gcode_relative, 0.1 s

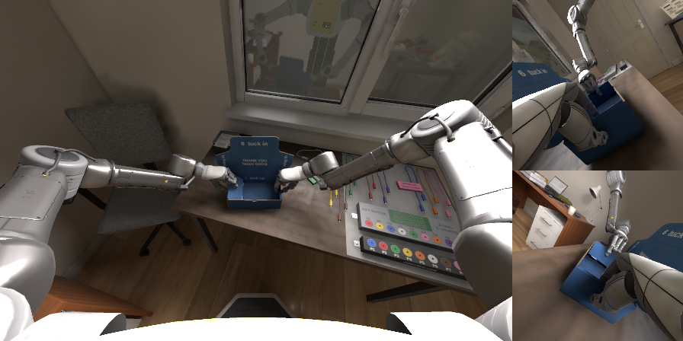R 586 -108 48, 0 28 -96, 1 96 28, 0, tips 17 43 133, 18 63 135, 7 48 68, -11 47 60. L 591 111 62, 0 -44 -90, 0 90 -44, 15, tips 15 -29 134, 16 -73 136, 7 -47 81, -11 -44 71. Base. Head 0 49. Camera 134 0 706, 66 0 -75, 0 -100 0

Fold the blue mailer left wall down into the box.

T1 G91 G1 X0.0 Y0.0 Z0.0 A0.0 B0.0 C0.0 S0.5
T2 G91 G1 X0.0 Y0.0 Z0.0 A0.0 B0.0 C0.0 S10.0
T2 M100 (thumb) -0.3 -2.5 -1.1
T2 M100 (index) 0.9 2.2 -0.3
T2 M100 (middle) 0.0 0.0 -1.0
